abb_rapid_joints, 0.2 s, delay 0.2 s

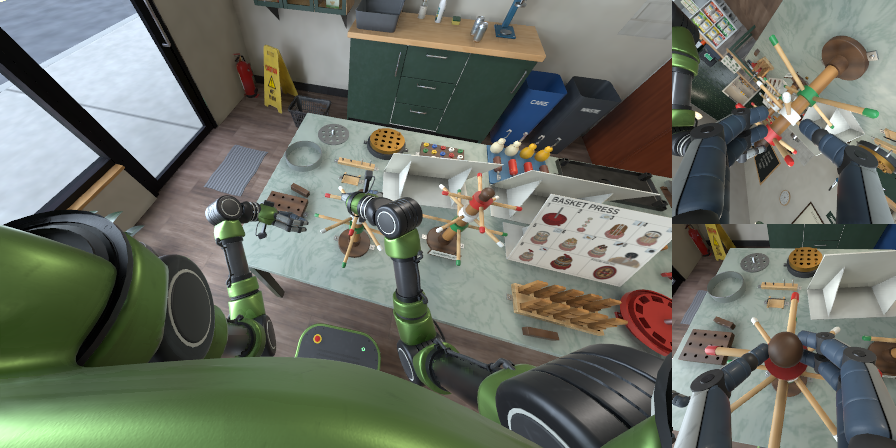R joints -28 3 132 22 -80 101, 526 19 346, 74 7 -67, 10 -99 1, 27, tips 0 -22 144, 12 23 146, -12 22 146. L joints 29 -5 120 45 -95 -130, 442 198 260, 11 -93 -35, 71 32 -63, 34, tips 0 26 145, 12 -25 147, -12 -25 147. Torso joints 729. Base. Camera 96 14 898, 49 10 -86, 20 -98 0
T_ROB_R: MoveAbsJ [-28.3,3.2,132.2,22.0,-80.2,101.3], vmax, fine, tool0;
T_ROB_R: g_MoveTo 27.5;
T_ROB_R: Set_thumb [0.0,-22.5,143.7];
T_ROB_R: Set_index [11.5,22.6,145.6];
T_ROB_R: Set_middle [-11.5,21.5,145.9];
T_ROB_L: MoveAbsJ [29.3,-5.3,119.9,45.1,-94.7,-130.0], vmax, fine, tool0;
T_ROB_L: g_MoveTo 33.8;
T_ROB_L: Set_thumb [0.0,25.8,145.3];
T_ROB_L: Set_index [11.5,-25.2,146.8];
T_ROB_L: Set_middle [-11.5,-25.0,146.6];
Set_torso [729.1];
Set_base [0.0,0.0,0.0];

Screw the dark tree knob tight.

T_ROB_R: MoveAbsJ [-47.9,13.6,117.7,-35.1,-80.9,149.1], vmax, fine, tool0;
T_ROB_R: g_MoveTo 12.4;
T_ROB_R: Set_thumb [0.0,2.1,132.9];
T_ROB_R: Set_index [11.5,2.5,138.2];
T_ROB_R: Set_middle [-11.5,1.4,138.4];
T_ROB_L: MoveAbsJ [29.3,-5.2,119.8,45.0,-94.7,-129.9], vmax, fine, tool0;
T_ROB_L: Set_thumb [0.0,25.5,145.2];
T_ROB_L: Set_index [11.5,-25.3,146.7];
T_ROB_L: Set_middle [-11.5,-25.5,146.6];
Set_base [-0.1,-0.1,0.0];
